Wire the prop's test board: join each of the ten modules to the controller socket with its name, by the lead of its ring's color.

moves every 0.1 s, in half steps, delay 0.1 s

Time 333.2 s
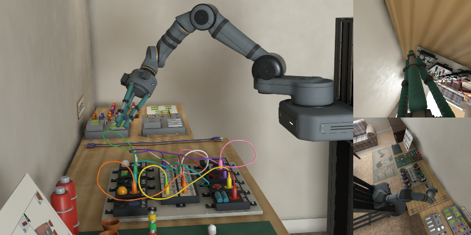C512 R447596682453565440543576549023e525511711

R468512574491534513500
R466512575493534513500
R466512574493534513500
R467512573494536514500
R467514573496536513500
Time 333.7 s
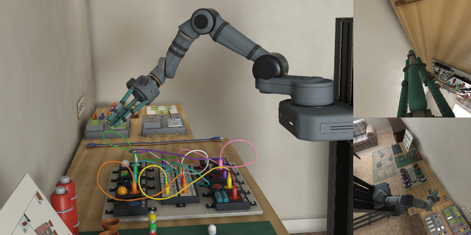C512 R438600703429554455546584528023e526516719

R468516570496536511500
R468524561496536511500
R467538546497536513500
R469552532497534513500
R473556514498530510500
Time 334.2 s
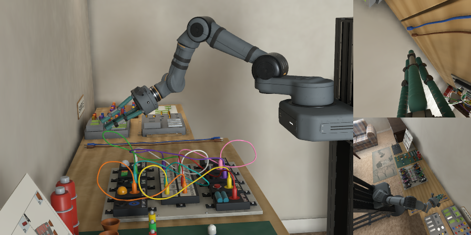C512 R430609719413544479543590510023e520525721

R478554505499524507500
R485542497500518504500
R491526496501512502500
R496512497
hold
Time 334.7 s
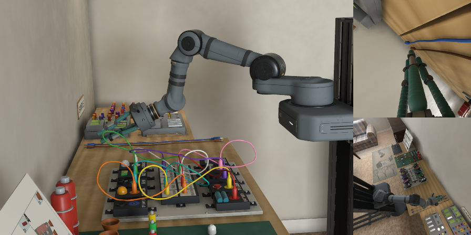C512 R426619719409541492541591504023e513534717

hold
hold
R499500498
hold
R499500498
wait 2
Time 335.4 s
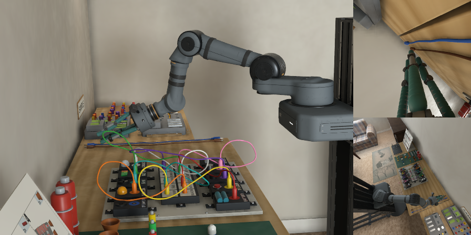C512 R426619719409541492541591504023e513534716

hold
R484502499498502501500
R467506497498504501500
R462510495500506500500
R464512496501506502500
R477514498
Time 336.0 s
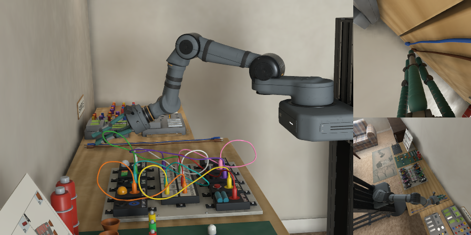C512 R419621718409541495541591502023e510538713

R488516499
R496514502
R499510498500500500477
R500508500
hold
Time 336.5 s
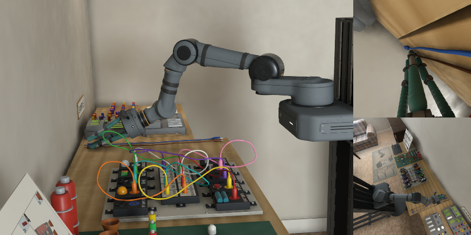C512 R417624718408540496540592502022e509542712

R501510497
hold
hold
hold
hold
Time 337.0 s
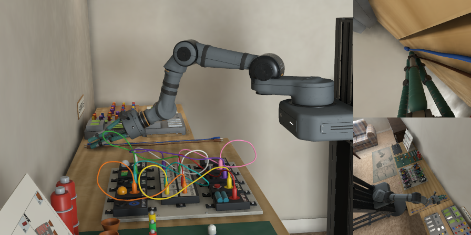C512 R417624719408539496539592502015e509542713

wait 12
R504478494500500496500
R507444492500500491500
R512414492501500488500e534406487
R520404486501496484500
R532408475500492478500
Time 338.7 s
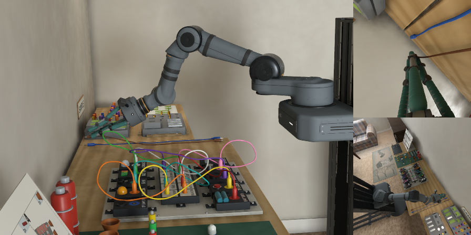C512 R420608716412547496547588502015e515524709

R544418464502486472500
R551440459503484474500
R555462463503484474500
R556476460503482476500
R559482457505482475500
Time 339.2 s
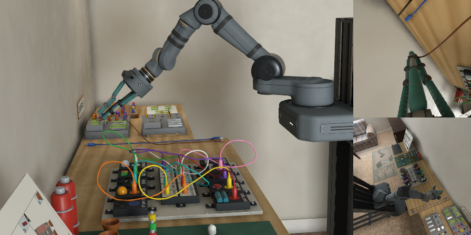C512 R433593706427567486566575512015e530504704

R563486452506480472500
R567486450508478471500
R573488449507478470500
R577490448509478469500
R578492447513478469500
